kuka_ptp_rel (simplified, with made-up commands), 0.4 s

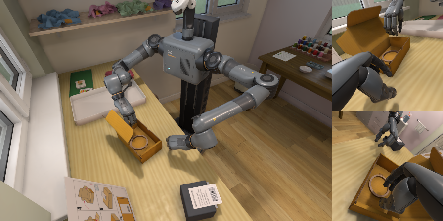R joints 50 39 -40 107 74 -75 -12, 555 -1 116, 1 0 -100, 27 96 0, 28, tips 17 24 124, 26 69 125, 6 69 125, -15 70 121. L joints 46 89 -54 105 136 -54 -34, 505 260 79, -28 -33 -90, -64 76 -8, 15, tips 17 -24 124, 25 -69 125, 6 -44 75, -13 -40 67. Torso joints 579. Base. Camera 914 560 783, -55 -47 -69, -64 77 -2

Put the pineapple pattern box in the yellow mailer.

R: PTP_REL {A1 -12.54, A2 13.84, A3 10.65, A4 10.43, A5 1.50, A6 1.00, A7 5.01}
R: GRIP(79.2)
R: SET_thumb({thumb_x 0.0, thumb_y -22.0, thumb_z 0.2})
R: SET_index({index_x 2.2, index_y 21.9, index_z 0.2})
R: SET_middle({middle_x 0.0, middle_y 21.9, middle_z 0.2})
R: SET_ring({ring_x -1.0, ring_y 18.2, ring_z 0.3})
L: PTP_REL {A1 -0.09, A2 -0.11, A3 0.02, A4 -0.33, A5 0.15, A6 -0.16, A7 -0.28}
L: GRIP(15.2)
